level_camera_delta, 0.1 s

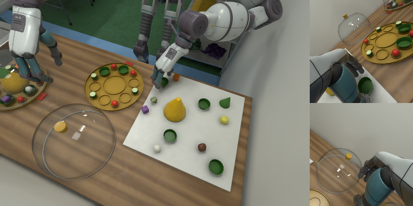R -315 387 341, 0 100 0, -27 0 -96, 48, tips 21 24 153, 34 92 155, 9 92 154. L 57 572 461, 0 100 0, 64 0 77, 64, tips 21 -16 153, 33 -100 155, 9 -100 155. Base. Camera 624, 2 87 50, 100 -3 0

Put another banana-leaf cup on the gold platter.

R500500500500500500501t500500500i500500499m500500500 L500510500500500500492t500496500i500505500m501505500 B500500500
